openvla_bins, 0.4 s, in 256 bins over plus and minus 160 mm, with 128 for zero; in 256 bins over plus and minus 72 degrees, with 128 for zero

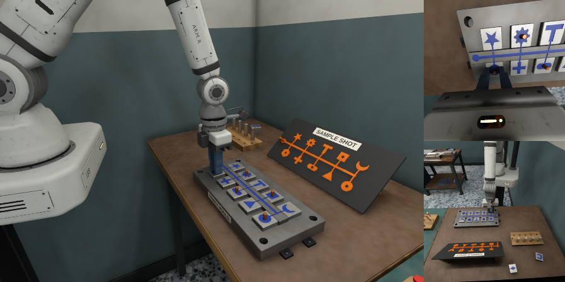R 12 76 697, 4 92 40, 44 34 -83, 21. Base. Camera 400, -4 -92 -40

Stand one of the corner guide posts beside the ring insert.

139 85 135 128 128 128 68 128 128 128
